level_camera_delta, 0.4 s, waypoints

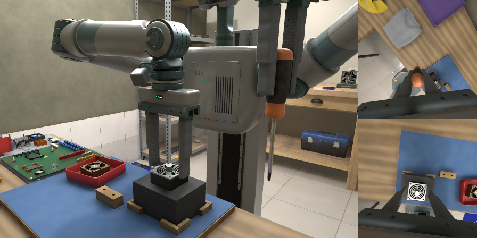R -21 223 517, 1 100 0, -77 0 64, 74. L 143 37 381, 0 100 0, -92 0 -39, 29. Base. Camera 340, 0 23 97, 100 0 0

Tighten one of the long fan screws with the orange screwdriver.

R450450530500500501500 L494500508500500500471 B501500500
